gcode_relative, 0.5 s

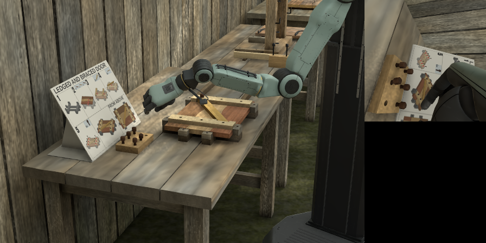R 591 -495 134, -19 -71 -68, 96 -27 1, 13, tips 19 34 149, 21 78 150, 8 52 89, -13 48 79. Base. Camera 2073 911 870, -71 -60 -36, -64 77 -1

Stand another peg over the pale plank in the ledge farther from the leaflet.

G91 G1 X56.5 Y0.7 Z-37.1 A-0.2 B0.9 C-11.2 S15.3
M100 (middle) 0.0 -0.1 1.0
